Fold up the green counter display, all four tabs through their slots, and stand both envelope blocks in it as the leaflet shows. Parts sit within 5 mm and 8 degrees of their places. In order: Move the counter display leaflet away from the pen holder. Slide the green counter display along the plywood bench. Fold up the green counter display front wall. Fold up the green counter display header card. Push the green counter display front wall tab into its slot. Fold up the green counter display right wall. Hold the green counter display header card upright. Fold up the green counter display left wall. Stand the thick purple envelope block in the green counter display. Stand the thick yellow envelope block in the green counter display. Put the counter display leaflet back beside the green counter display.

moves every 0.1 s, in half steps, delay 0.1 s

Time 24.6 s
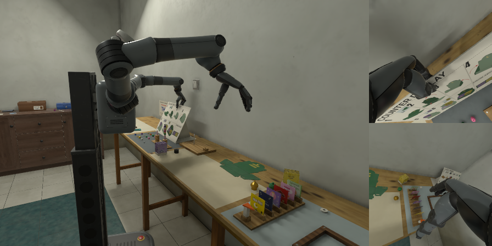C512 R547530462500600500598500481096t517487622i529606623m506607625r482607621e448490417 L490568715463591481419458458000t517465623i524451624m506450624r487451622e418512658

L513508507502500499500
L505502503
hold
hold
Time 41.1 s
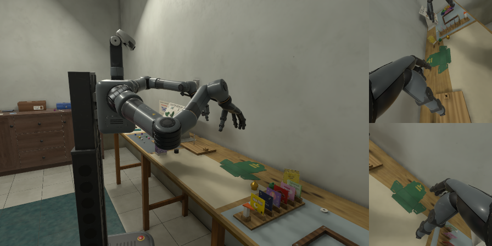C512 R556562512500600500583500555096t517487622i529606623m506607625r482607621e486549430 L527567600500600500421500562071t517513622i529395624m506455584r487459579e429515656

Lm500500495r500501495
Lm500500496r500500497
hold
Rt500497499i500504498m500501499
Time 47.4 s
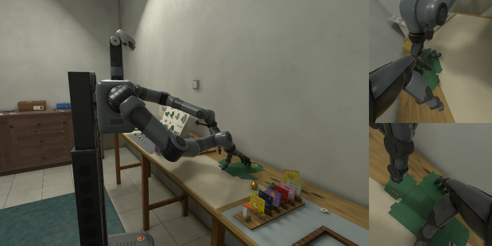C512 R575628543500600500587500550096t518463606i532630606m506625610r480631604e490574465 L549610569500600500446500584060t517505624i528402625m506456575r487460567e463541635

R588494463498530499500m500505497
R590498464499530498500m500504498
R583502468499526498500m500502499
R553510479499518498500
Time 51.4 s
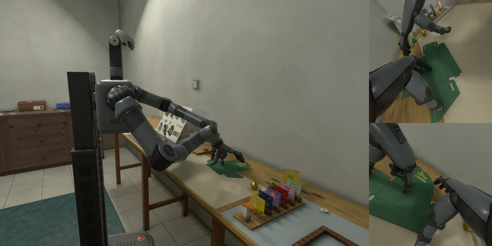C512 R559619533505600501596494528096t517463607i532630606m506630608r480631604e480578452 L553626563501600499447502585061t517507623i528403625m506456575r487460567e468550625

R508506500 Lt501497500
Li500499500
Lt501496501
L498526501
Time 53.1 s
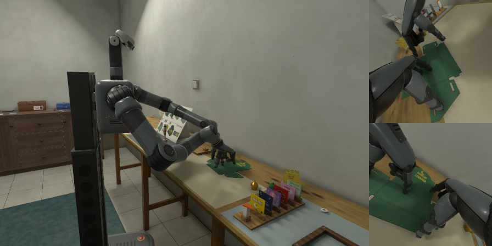C512 R559619532505600501596494528068t517488622i529602625m506544575r487540567e480578452 L553626563501600499447502585060t517506624i528403626m506456574r487460566e468550625

R496506499t500504501i500499500m500501500 Li499508501m500500497r500500497
R496506501500502500500i500499500m500500501 Lm500500497r500500497
R498506501502504501500t500503500i500499499m500500501 Lt501488501i500508501m500500497r500500497
R496506501t500504501i500498501m500499500
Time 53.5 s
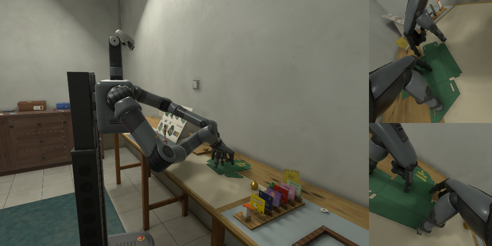C512 R557619532506600501596494526063t517493623i528600625m506544575r487540567e479579451 L553626562501600499447502585059t516506624i528404626m506456570r487460562e468550625

R496508499500502500500t500510502i500491502m500500497r500500498 Lt501489501m500500497r500500497
R496508499500504500500t500503500i500496500m500500499r500500501 Lt501491502i500507501m500500497
R496506501t500506501i500494501m500500499r500500499 Lt501493502i500505501m500500497r500499498
R496506501500502500500t499497499i500505498m500500501r500500501 Lt501495501i500503500
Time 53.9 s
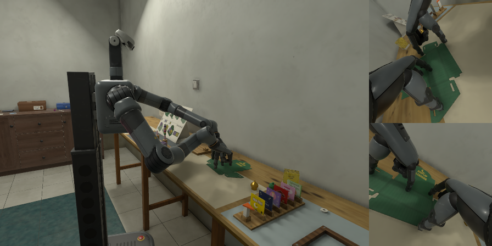C512 R555620532506600502597493523052t517500625i528593626m506544574r487540566e477580451 L553625562501600499447502585059t516505624i528404626m506456567r487459559e468550625

R496508501500502500500t499501499i500501499m500500501 Lt501496501i500502500m500499500r500499500
R496508501500504500500t499500499 Lt501495501i500503501m500500501r500500501
R496508501t500502499i500495499 Li500502501
R494510500500502500500t500503498i499497500 Lt501497500i500501500m500501502r500500502
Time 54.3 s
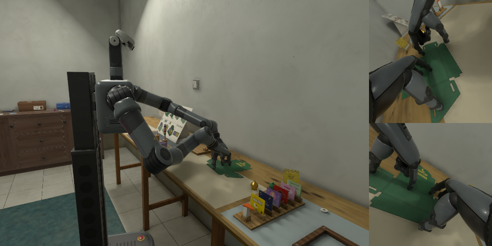C512 R554621532507600502597493521052t516501624i528594625m506544575r487540567e476581451 L554625562501600499447502585059t516505624i528404626m506456566r487459559e468550625

R494512500502502499500t501504497i500496498 Lt501495501i500503500
R496514501502502499500t500506493i499495494 Lt501493501i500505500
R496516501500504500500t500505493i500495493 Lt501494501i500504501m500499499r500500499
R496518501t500504493i500496493 Lt501496501i500503501r500500499
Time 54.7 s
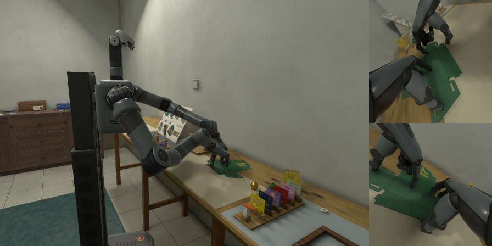C512 R552623532508600503598492520041t517507619i527586621m506544575r487540567e474582450 L554626562501600499447501585059t516505623i528403625m506456568r487459560e468550625

R498518501500502500500t500504493i500496493 Li500502501m500500501r500500501
R498518501t500504493i500495493 Lt500498501i500501500
R498518501500502500500t500503500i500497500 Lm500501503r500501503
R500520500t500509499i499492499m500500497r500500498 Lt501497500i500502500m500500502
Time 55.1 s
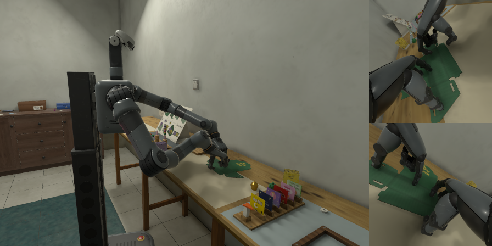C512 R550626533508600503598491518033t517512610i527580612m506544575r487540567e472584451 L554625562501600499447502585059t516505624i528404625m506456569r487459561e468550625

R502522501t500501499i500499498m500500501r500500501 Lr500500501
R504518501m500500501r500500501
R504512501r500500501 Li500501501
Lt500498501i500501500
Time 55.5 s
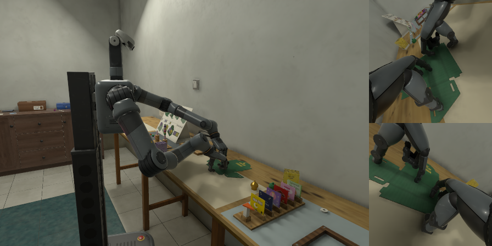C512 R550629533509600503598491518029t517515609i527578611m506544575r487540567e471584452 L554626562501600499447502585059t516506623i528403625m506456570r487459562e468550625

Rt500497500 Lm500500501r500500501
Lm500500502
Li500499500r500501502
R506506502t500497501 Lt501499500
R514506504 L497530505m500500501
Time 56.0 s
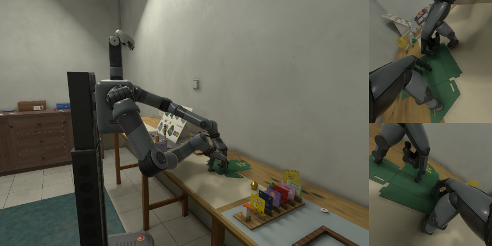C512 R550629533509600503598491518030t517514608i527579611m506544575r487540567e471585452 L554626562501600499447501585059t516506624i528404625m506456572r487459564e468550625

R519506505 Lm500500501r500500501
R521508506 L497532503
R519508505502502501500 Lm500500501
R516504502510502501500
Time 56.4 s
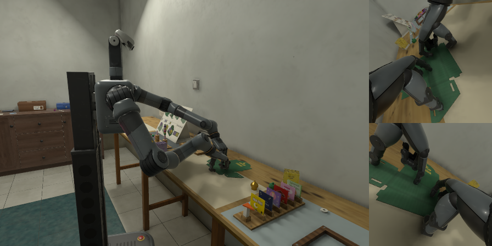C512 R552629533508600503598491518034t517511609i527579611m506544575r487540567e472584453 L554626562501600499447501585059t516505623i528403625m506456573r487460565e468550625

R515502500518500503500t501502501e494496484
R513500497526498505500t502504500e488496474
R511500497532496504500e482498473
R511500499536490505500t502505498
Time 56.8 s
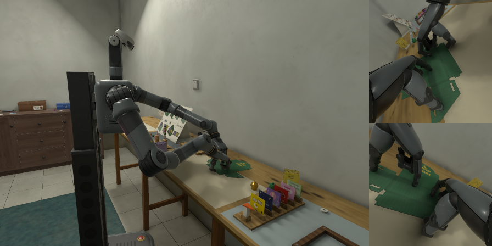C512 R553629534506599514598492517035t516510611i527579611m506544575r487540567e471584450 L554626562501600499447502585059t517506623i528403625m506456574r487460565e468551625

R512502503531482506500t502505498
R511500507517474505500t502505498
R512498509508468502500t502505498
R511494513502466501500t502505497
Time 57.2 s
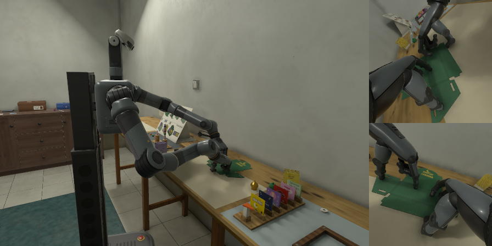C512 R552629534498594534596492528033t517512610i527579611m506544575r487540567e470581444 L554626563501600499447502585059t517506623i528403625m506456574r487460565e468551625

R510492511502470501500t502505497
R514484510502482499500
R518480509t501505498
R522480512
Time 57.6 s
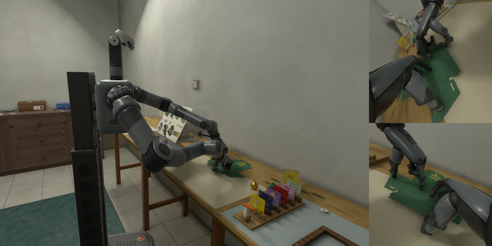C512 R553627535491594534588492547031t518514609i527579611m506544575r487540567e477574441 L554626562501600499446501584060t517506623i528402625m506456574r487460565e468551625

R526480513t500504498
R529484514
R531494515499498502500
R529502516497490503500
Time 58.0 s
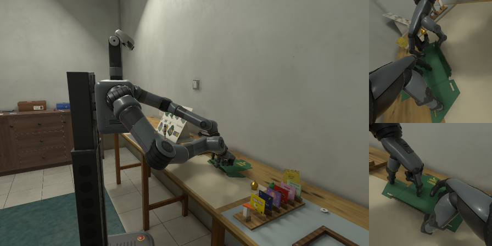C512 R556622537491594534588491547030t518515608i527579611m506544575r487540567e480572442 L554626562501600499446501584060t517506623i528402625m506456574r487460565e468550624

R526510517497486505500t499501501
R526512513499490504500t499500501
R524514511499494502500
R515512506t499500501
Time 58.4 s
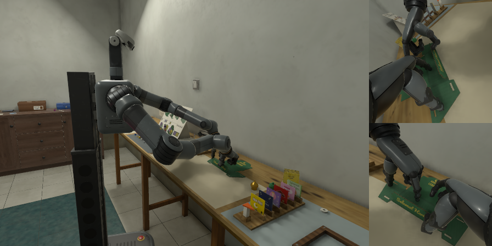C512 R561623540486594532584495553029t518516608i527579611m506544575r487540567e486569446 L554626562501600499446501584060t517506623i528402625m506456574r487460565e468550625

hold
Rt499500501
Rt499500501
hold
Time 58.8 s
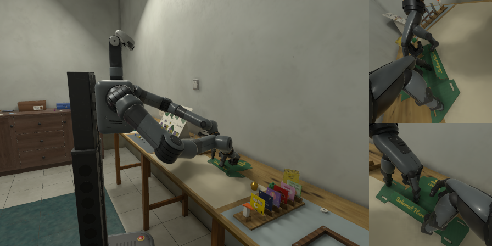C512 R562624541485594531584495555030t518514609i527579611m506544575r487540567e487568448 L554626562501600499446501584060t517506623i528401625m506456574r487460565e468550624

Rt499500500
hold
hold
R508498500
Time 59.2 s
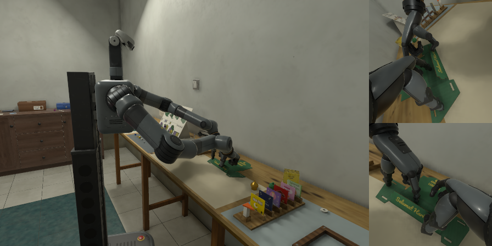C512 R562624541486594531584495554031t517514609i527579611m506544575r487540567e487568448 L554626562501600499446501584060t517506623i528401625m506456574r487460565e468550624

R511490497
R516482494499494498500t498500500
R520482489497486495500
R521488485493480494500
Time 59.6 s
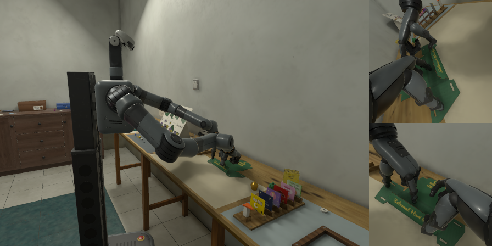C512 R564621539486594530582494557032t517513610i527579611m506544575r487540567e488567447 L554626562501600499446501584060t517506623i528401625m506456574r487460565e468550624

R524496479492474492500t500501500
R525500478492468490500t501500500
R525502476492466490500
R525504476490466489500
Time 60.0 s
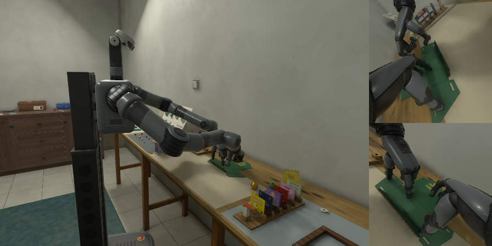C512 R568619535487597522568492573031t516514610i527579611m506544575r487540567e492561447 L554626562501600499447501584060t517506623i528402625m506456574r487460565e468550625

R525504476491466487500
R524506473491466487500
R527510470490466489500
R537516470493466488500
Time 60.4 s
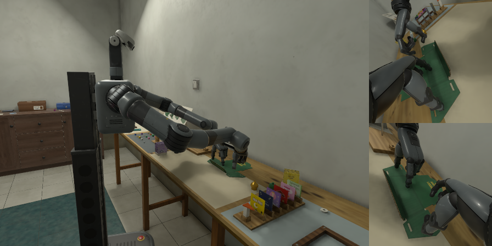C512 R573620528492599513546492588032t517513610i527579611m506544575r487540567e495558450 L554626562501600499447501584060t517506623i528402625m506456574r487460565e468550625

R543524470493468486500
R545530473495472486500
R540532475495476488500
R529532483496484493500
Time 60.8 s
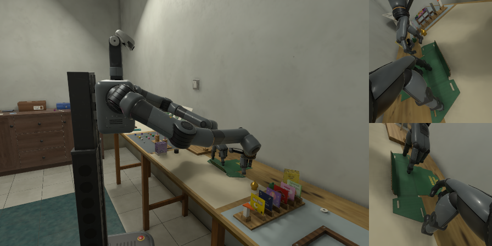C512 R581625522499600508524492597032t517513610i527579611m506544575r487540567e499557459 L554626562501600499447501584060t517506623i528402625m506456574r487460565e468550625

R519528491497490495500
R509522496
R504516499
hold
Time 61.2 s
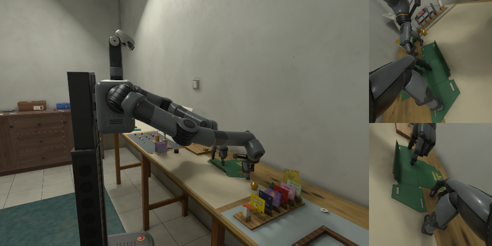C512 R584629520502600507518493598031t517514609i527579611m506544575r487540567e502557467 L554626562501600499447501585060t517506623i528402625m506456574r487460565e468550625

R504508501
Rt501500500
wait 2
R497506512
R492506521
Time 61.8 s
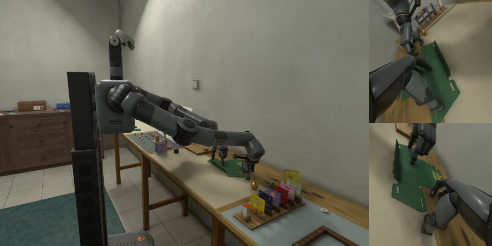C512 R584629520502600507518493598031t517514609i527579611m506544575r487540567e502557467 L554626562501600499447501584060t517506623i528402625m506456574r487460565e468550624

R493506519
R496506514
R499502512
R499498510501500502500
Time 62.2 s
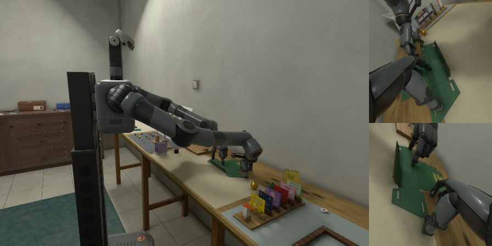C512 R582629523502600506518494598032t516513609i527579611m506544575r487540567e501558466 L554626562501600499447501585060t517506623i528402625m506456574r487460565e468550625

R500494508
R502488509e503488490
R500482508t504502499e502488484
R499474512
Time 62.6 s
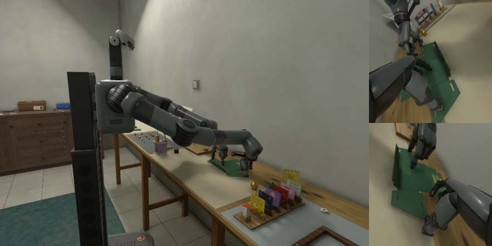C512 R582627523502600506518493598033t515512610i527579611m506544575r487540567e501557465 L554626562501600499447501585061t517507623i528402625m506456574r487460565e468550625

R498470516
R495468519t504502499
R491472525
R490474528t504502499
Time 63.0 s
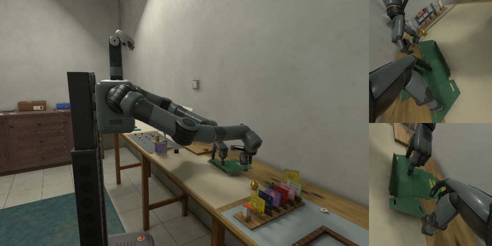C512 R581620525502600506518493598032t517513609i527579611m506544575r487540567e501555461 L554626562501600499447501585060t517506623i528402625m506456574r487460565e468551625

R489478532
R489484534t503500501i500501501
R486496527499498498500
R483508516495496495500t502498504i500502502
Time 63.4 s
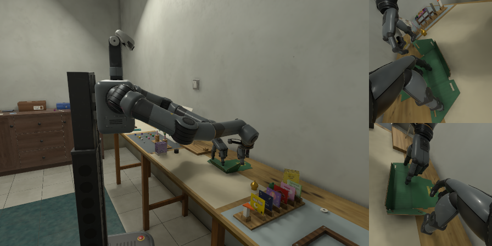C512 R578614531502600506517493598031t519515608i527579611m506544575r487540567e502553459 L554626562501600499447501585060t517506623i528402625m506456574r487460565e468551625

R482520506494494490500t501498504
R481524503495492488500t501497505i500502503
R477522500492488483500t500497505i500503504
R473520499489486480500t499496504
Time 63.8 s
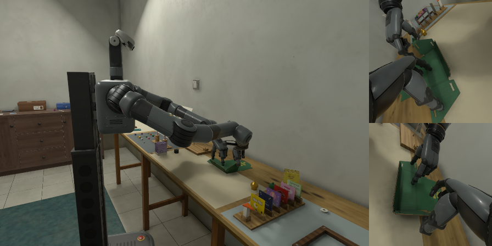C512 R574617532510599502511497599036t519510614i527582614m506544575r487540567e500555455 L554626562501600499447501585060t517506623i528402625m506456574r487460565e468551625

R471518499489484478500t499495505i500504505
R469518498489484480500t499496504i500502503
R473514501490486483500t500497506i500501506
R479512503491488485500t499499502i500502503
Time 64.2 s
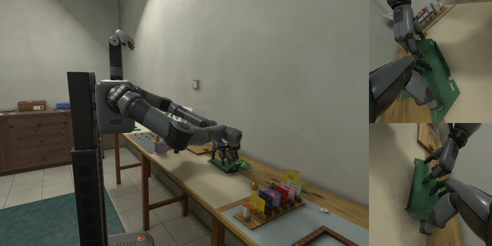C512 R567620531526597496500504600044t518504620i527586619m506544575r487540567e496556449 L554626562501600499447501585060t517506623i528402625m506456574r487460565e468550625

R485508502493488488500t499498503i500505505
R484510504494488490500t499500502i500503503
R487508503494488492500t500497502i501505502e498494491
R489510503494488492500t500501500i500501500e500492494 Le501504498
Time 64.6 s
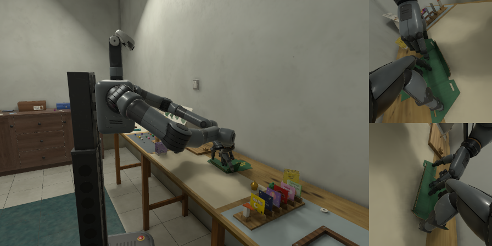C512 R563621532535593494491509599050t517502624i528591625m506544575r487540567e494556445 L554626562501600499447501585060t517506623i528402625m506456574r487460565e468550625

R495514503495492495500t500498500i500503500
R498522501497496497500i500502500
R500524500
R502524499t501500500
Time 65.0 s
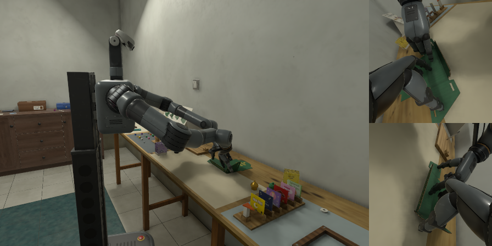C512 R562623532540591494487513598054t516498623i528593625m506544575r487540567e494556445 L554626562501600499447501585060t517506623i528402625m506456574r487460565e469550625

Ri500502500
hold
R504524499
Ri501503499
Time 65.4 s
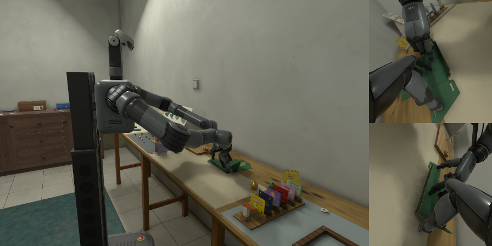C512 R562623532540592495487511598054t517498623i528593625m506544575r487540567e493556444 L554626562501600499446501584060t517506623i528402625m506456574r487460565e469550624

L495530503
Ri500504499 L495526505m500500501r500500501
L495520505t500501500i500499500
R502522499i500505500 L495510505t500502500i500499500m500500501r500500501
L496498507t500503500r500500501
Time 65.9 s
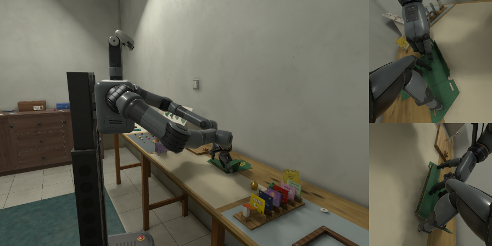C512 R562623532540592496486510599055t517498623i528593625m506544575r487540567e493556444 L554626563501600500447501585060t516505623i528400625m506456574r487460566e469550625

Rt500502501 L498486508500500500500t501504500i500499501
Ri500506500 L502478507500496500500t501500500i500502501
L509480506499490502500t501498500
Ri501506499 L513486507499484502500t500496500i500504500
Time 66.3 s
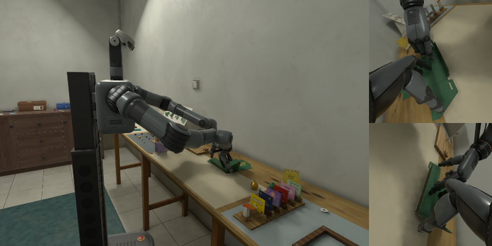C512 R562623532539592496486510599055t517497624i528593626m506544575r487540567e493556444 L552623564501600500446500584064t517508623i529399625m506456575r487460567e467548627

L514488508500482500500t500497501i500502500
Rt500505501i500499500m500500499r500500499 L516488508500480500500t500492502i500506501m500500498r500500498
Rt500508501i500495501m500500497r500500497 L516490510500480500500t500496500i500503500m500500501r500501500
L514490508500482500500t500499500i500501500m500500501r500500501
